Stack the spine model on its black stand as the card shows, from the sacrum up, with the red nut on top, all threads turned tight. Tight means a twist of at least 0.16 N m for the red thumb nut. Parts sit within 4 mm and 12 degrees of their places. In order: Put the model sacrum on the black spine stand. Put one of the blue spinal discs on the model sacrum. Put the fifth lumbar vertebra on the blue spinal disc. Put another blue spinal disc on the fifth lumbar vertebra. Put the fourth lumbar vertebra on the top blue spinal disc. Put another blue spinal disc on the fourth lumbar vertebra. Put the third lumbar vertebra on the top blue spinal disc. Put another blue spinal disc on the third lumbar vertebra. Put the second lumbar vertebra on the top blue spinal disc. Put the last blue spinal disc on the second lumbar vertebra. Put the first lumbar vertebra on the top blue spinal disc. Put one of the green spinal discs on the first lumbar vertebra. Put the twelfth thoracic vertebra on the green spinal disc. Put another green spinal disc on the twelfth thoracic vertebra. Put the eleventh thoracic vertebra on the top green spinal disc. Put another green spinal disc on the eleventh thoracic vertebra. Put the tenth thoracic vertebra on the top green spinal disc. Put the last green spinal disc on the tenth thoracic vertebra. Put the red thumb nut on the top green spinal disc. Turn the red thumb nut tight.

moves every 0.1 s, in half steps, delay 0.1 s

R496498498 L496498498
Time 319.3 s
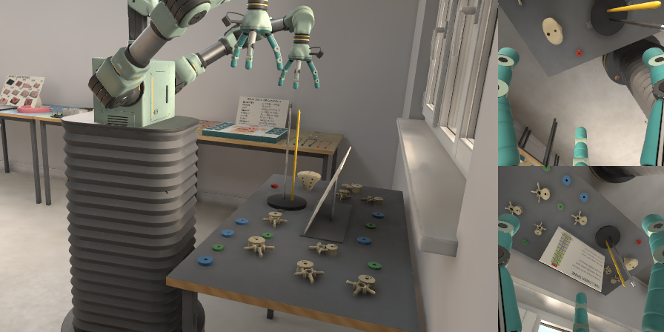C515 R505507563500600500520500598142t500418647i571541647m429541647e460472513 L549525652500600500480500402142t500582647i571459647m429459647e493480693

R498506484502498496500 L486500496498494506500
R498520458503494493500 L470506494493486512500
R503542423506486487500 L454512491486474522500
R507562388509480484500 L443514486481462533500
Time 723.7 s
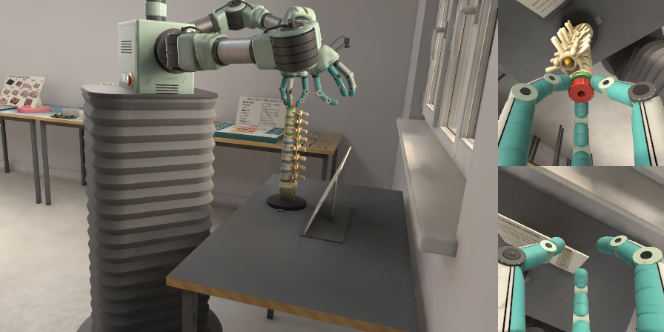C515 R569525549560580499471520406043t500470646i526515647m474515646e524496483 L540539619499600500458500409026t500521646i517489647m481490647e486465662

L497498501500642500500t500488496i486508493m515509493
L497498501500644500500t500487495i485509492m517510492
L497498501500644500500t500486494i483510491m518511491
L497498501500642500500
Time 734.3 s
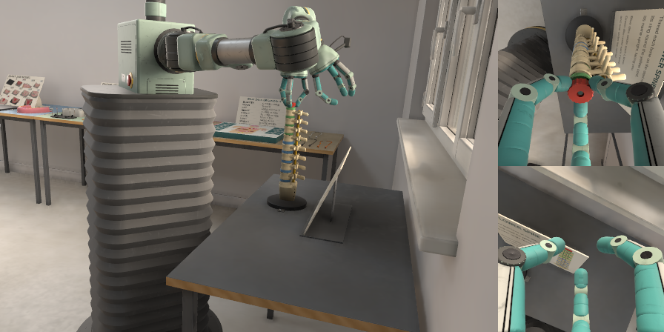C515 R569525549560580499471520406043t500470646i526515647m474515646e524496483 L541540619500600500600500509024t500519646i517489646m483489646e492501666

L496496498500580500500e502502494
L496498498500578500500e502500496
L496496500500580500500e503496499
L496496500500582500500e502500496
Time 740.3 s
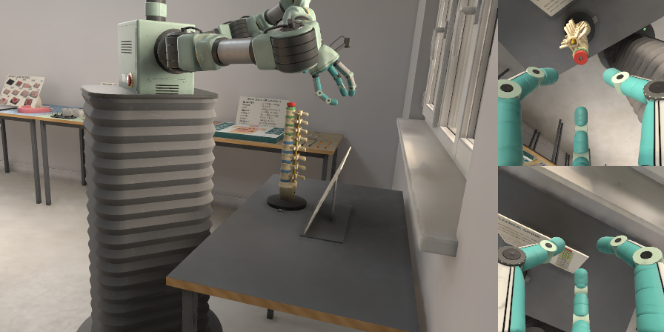C515 R569525549560580499471520406043t500470646i526515647m474515646e524496483 L540510619499600500469500405059t500537646i533481646m467481646e491480660

done
